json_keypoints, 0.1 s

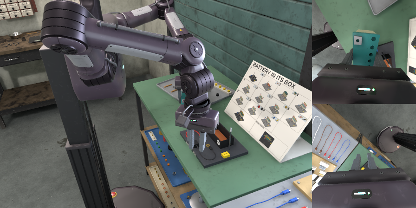R 356 -432 292, -1 1 -100, -87 50 1, 21. L 414 60 147, -1 0 -100, 99 -17 -1, 58. Base. Camera 235 -1023 814, 2 85 -52, 99 -8 -8
{"right": {"points": [357.2, -432.6, 412.4, 374.1, -441.9, 292.2, 338.8, -421.6, 292.6]}, "left": {"points": [414.5, 59.9, 267.0, 452.0, 53.2, 146.7, 375.2, 66.3, 147.2]}, "base": [0.0, 0.0, 0.000]}

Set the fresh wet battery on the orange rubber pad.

{"right": {"points": [354.5, -430.6, 414.0, 371.7, -440.1, 293.9, 336.4, -419.8, 294.1]}, "left": {"points": [412.4, 62.1, 272.4, 445.2, 55.9, 152.3, 378.2, 67.3, 152.6]}, "base": [-8.6, 25.1, -0.102]}
